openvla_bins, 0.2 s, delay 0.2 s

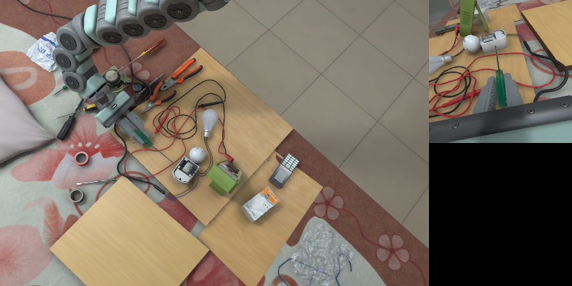R -224 -17 1012, 62 70 36, -62 72 -32, 17. Base. Camera 1013, 11 -33 -94

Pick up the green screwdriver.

129 123 113 128 128 128 3 128 128 128
